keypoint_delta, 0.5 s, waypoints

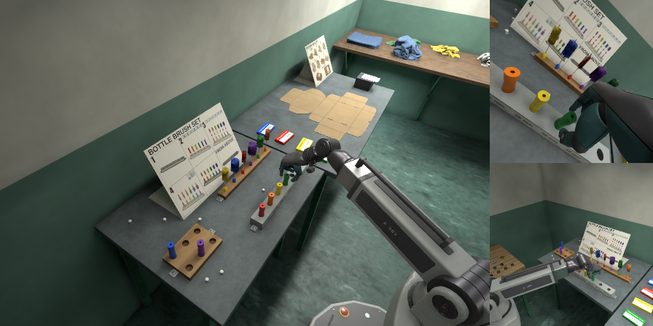R 221 789 815, -2 100 1, -83 -3 55, 18, tips 15 22 122, 15 74 123, 6 35 82, -8 30 74, -18 31 67. Base. Camera 874, 4 66 75, 100 -6 0

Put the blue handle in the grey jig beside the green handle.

R474442479504501497496500502t500499500i500499500m500501504r500501503l500502504 B500500500
